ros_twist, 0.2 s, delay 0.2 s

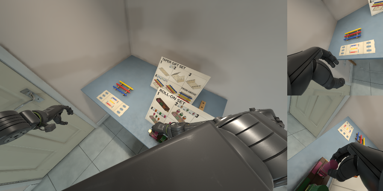R 239 -174 93, -2 0 -100, 84 55 -2, 16, tips 12 26 104, 21 55 105, 6 53 104, -8 35 48, -18 35 42. L 423 241 320, 0 0 -100, -94 33 0, 36, tips 13 -15 104, 20 -63 105, 6 -63 105, -8 -34 55, -18 -32 50. Base. Camera 119 -28 759, 53 -22 -82, -38 -92 0

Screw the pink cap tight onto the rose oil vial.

right_twist: {linear: {x: 0.006, y: 0.006, z: 0.005}, angular: {x: 0.02, y: -0.04, z: -1.97}}
right_gripper: {position: 0.000}
right_thumb: {thumb_x: 0.000, thumb_y: 0.000, thumb_z: 0.000}
right_index: {index_x: 0.000, index_y: 0.000, index_z: 0.000}
right_middle: {middle_x: 0.000, middle_y: 0.000, middle_z: 0.000}
right_ring: {ring_x: 0.000, ring_y: 0.000, ring_z: 0.000}
right_little: {little_x: 0.000, little_y: 0.000, little_z: 0.000}
left_twist: {linear: {x: 0.000, y: 0.000, z: 0.000}, angular: {x: 0.00, y: 0.00, z: 0.00}}
left_gripper: {position: 0.036}
left_thumb: {thumb_x: 0.000, thumb_y: 0.000, thumb_z: 0.000}
left_index: {index_x: 0.000, index_y: 0.000, index_z: 0.000}
left_middle: {middle_x: 0.000, middle_y: 0.000, middle_z: 0.000}
left_ring: {ring_x: 0.000, ring_y: 0.000, ring_z: 0.000}
left_little: {little_x: 0.000, little_y: 0.000, little_z: 0.000}
cmd_vel: {linear: {x: 0.000, y: 0.000}, angular: {z: 0.00}}
